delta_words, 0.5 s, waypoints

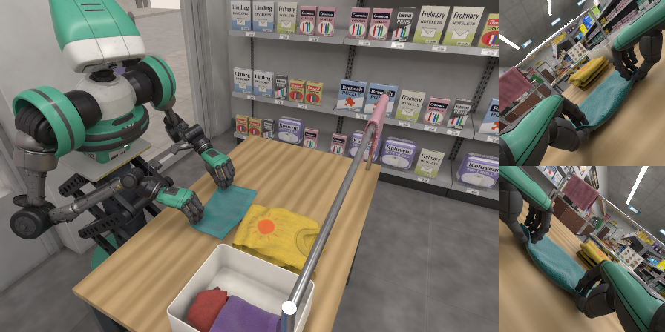R -180 641 696, 37 92 -7, 91 -38 -15, 3, tips 16 39 123, 21 56 125, 5 57 125, -12 52 122, -27 55 110. L -107 635 847, 26 93 -26, -65 37 66, 4, tips 16 -39 124, 21 -57 125, 4 -58 124, -12 -53 122, -27 -55 110. Base. Camera 666, -1 55 84, 100 2 0

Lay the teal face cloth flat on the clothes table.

R left 4 tipaway 1 tipleft 6 open 1t500497500i500503500m500503500r500506500l499506500 L left 3 down 1 away 2 tipaway 4 tipleft 4 open 1t499503500i500497500m500497500r500494500l499496500 B500500500
